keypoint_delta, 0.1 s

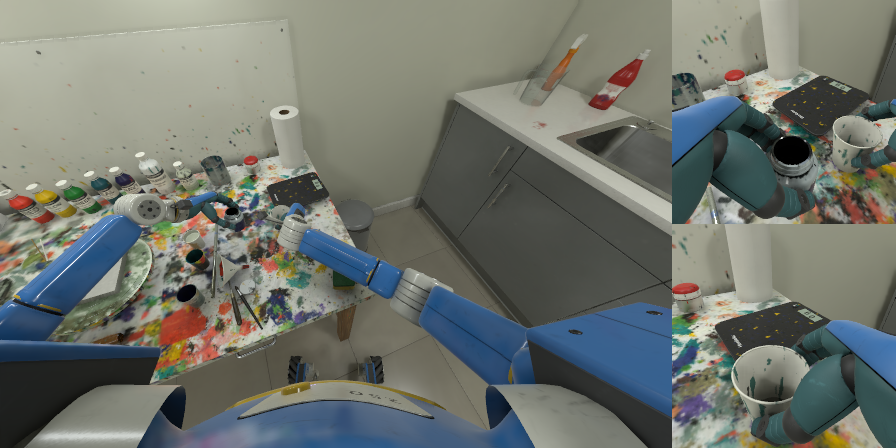R -175 596 484, -57 77 30, 47 0 88, 55, tips 15 12 125, 21 83 125, 4 81 125. L -308 523 432, 59 81 0, 8 -6 -100, 46, tips 15 -14 125, 21 -75 125, 4 -76 126. Base. Head 0 52. Camera 651, 0 79 61, 100 0 0

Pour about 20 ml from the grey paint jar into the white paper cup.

R500500500502500504498500496t500501500i500500500m500499500 L514500518486501488505501459t501489499i499506500m500504499 B500500500 E500500
